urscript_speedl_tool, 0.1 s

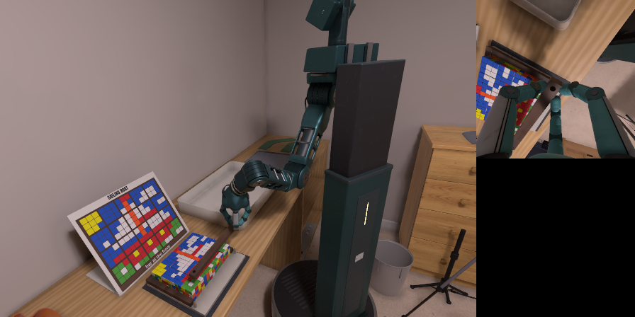R -42 535 698, -5 99 9, 86 9 -50, 19, tips 0 -25 153, 12 7 149, -12 7 149. Base. Camera 1443, -3 38 93, 100 7 0

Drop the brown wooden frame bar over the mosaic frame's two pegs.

speedl(in_tool([-0.098, 0.069, 0.084, 0.01, -0.01, -0.08]), a=5)
rq_move(248)
set_thumb([0.000, 0.000, 0.000])
set_index([0.000, 0.000, 0.000])
set_middle([0.000, 0.000, 0.000])
set_base([0.000, 0.000, 0.00])
